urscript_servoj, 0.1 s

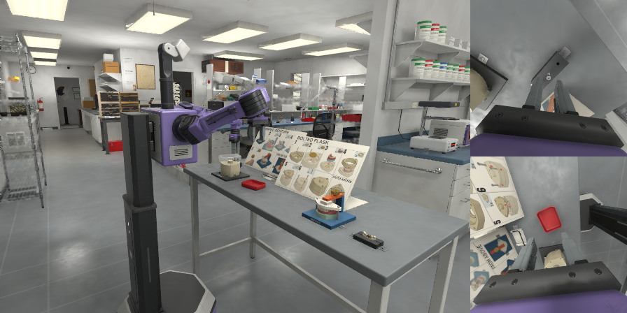R joints 134 56 65 115 79 112 106, 431 -220 262, 0 0 -100, -100 -1 0, 50. L joints 105 38 64 78 -47 -91 4, 591 233 100, 0 0 -100, 86 52 0, 26. Torso joints 775. Base. Camera -401 -1299 471, 53 82 -22, 84 -54 1
servoj([2.3317, 0.9841, 1.1302, 2.0022, 1.3836, 1.9584, 1.8587]) # right
rq_move(119) # right
servoj([1.8320, 0.6578, 1.1105, 1.3676, -0.8280, -1.5852, 0.0687]) # left
rq_move(186) # left
set_torso([0.775])
set_base([0.000, 0.000, 0.0000])

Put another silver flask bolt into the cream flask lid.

servoj([1.8249, 0.6575, 1.1093, 1.3683, -0.8367, -1.5756, 0.0641]) # left
